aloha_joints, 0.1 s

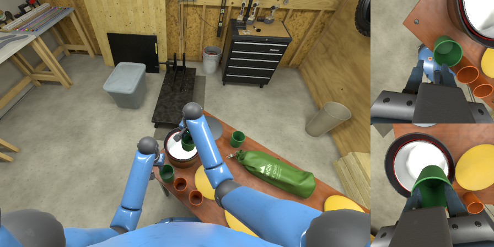R joints -24 20 98 0 -113 54, 511 -20 240, 7 3 -100, -49 -87 -6, 48. L joints -13 -5 115 0 -110 8, 390 143 164, 1 0 -100, -9 -100 0, 35. Torso joints 784. Base. Head 0 54. Camera 101 0 928, 59 0 -81, 0 -100 0
[-0.232, -0.079, 2.005, -0.002, -1.923, 0.138, 0.37, -0.426, 0.350, 1.703, 0.000, -1.976, 0.945, 0.51, 0.784, 0.000, 0.000, 0.000, 0.000, 0.942]

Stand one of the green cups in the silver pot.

[-0.231, -0.079, 2.004, -0.002, -1.923, 0.137, 0.37, -0.426, 0.351, 1.702, 0.000, -1.975, 0.945, 0.54, 0.784, 0.000, 0.000, 0.000, 0.001, 0.942]
